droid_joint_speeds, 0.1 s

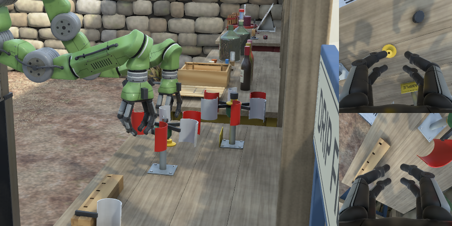R joints 1 -10 67 53 123 142 81, 515 -207 207, 0 -2 -100, 74 68 -1, 22, tips 18 -19 147, 18 19 147, -18 19 147, -18 -19 147. L joints 13 18 0 90 128 137 8, 511 293 111, 0 0 -100, 30 95 0, 37, tips 19 27 147, 18 -26 147, -18 -26 147, -18 26 146. Torso joints 828. Base. Camera 929 -1780 718, -19 94 -27, 98 20 1

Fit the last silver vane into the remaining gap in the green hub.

[0.43, -0.10, -0.01, -0.06, 0.10, -0.28, -0.86, 0.82, 0.000, 0.000, 0.000, 0.000, 0.000, 0.000, 0.000, 0.000, 0.000, 0.000, 0.000, 0.000, 0.00, 0.00, 0.00, -0.01, 0.00, 0.00, 0.00, 0.71, 0.000, 0.000, 0.000, 0.000, 0.000, 0.000, 0.000, 0.000, 0.000, 0.000, 0.000, 0.000, 0.000, 0.000, 0.000, 0.00]
